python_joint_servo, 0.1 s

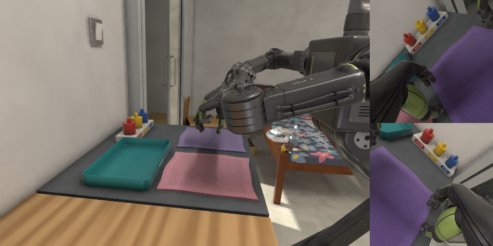R joints 95 80 -107 133 -130 58 -121, 410 -287 72, 2 -1 -100, 99 11 1, 36, tips 15 24 124, 24 75 125, 6 75 125, -10 40 65, -21 39 59. L joints 73 10 -83 111 39 -94 79, 418 -77 75, 0 0 -100, -97 26 -1, 47, tips 15 -15 125, 23 -77 126, 6 -76 125, -10 -40 66, -22 -39 60. Torso joints 396. Base. Camera 416 800 346, 10 -96 -28, -99 -11 2
right.servo_j([1.663, 1.396, -1.862, 2.317, -2.266, 1.013, -2.116])
right.gripper.move(0.036)
right.move_thumb(0.015, 0.024, 0.124)
right.move_index(0.024, 0.075, 0.125)
right.move_middle(0.006, 0.075, 0.125)
right.move_ring(-0.010, 0.040, 0.065)
right.move_little(-0.021, 0.039, 0.059)
left.servo_j([1.276, 0.180, -1.442, 1.941, 0.675, -1.636, 1.380])
left.gripper.move(0.047)
left.move_thumb(0.015, -0.015, 0.125)
left.move_index(0.023, -0.077, 0.126)
left.move_middle(0.006, -0.076, 0.125)
left.move_ring(-0.010, -0.040, 0.066)
left.move_little(-0.022, -0.039, 0.060)
torso.move(0.396)
base.move(0.000, 0.000, 0.000)

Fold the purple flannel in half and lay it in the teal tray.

right.servo_j([1.599, 1.359, -1.921, 2.296, -2.380, 0.940, -2.064])
right.gripper.move(0.032)
right.move_index(0.024, 0.073, 0.125)
right.move_middle(0.006, 0.074, 0.125)
left.servo_j([1.218, 0.150, -1.497, 1.883, 0.599, -1.582, 1.389])
left.gripper.move(0.040)
left.move_thumb(0.015, -0.020, 0.124)
left.move_index(0.023, -0.075, 0.126)
left.move_middle(0.006, -0.074, 0.125)
left.move_ring(-0.010, -0.040, 0.067)
left.move_little(-0.021, -0.039, 0.059)
